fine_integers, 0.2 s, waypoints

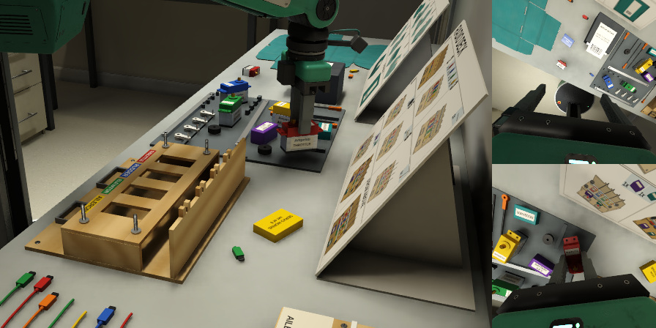R 636 -372 74, 0 0 -100, 31 -95 -1, 28. L 563 111 319, 0 0 -100, 0 -100 0, 110. Base. Camera 526 -1298 431, 2 90 -43, 100 0 3
63645,-37169,7438,-30974,-4938,10,2825,56301,11086,31889,-31403,-9,41,11000,0,0,0

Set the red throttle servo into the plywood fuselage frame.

56812,-41033,13471,-31328,-1888,-40,0,56254,11032,31882,-31409,-13,11,11000,-3,-9,-3
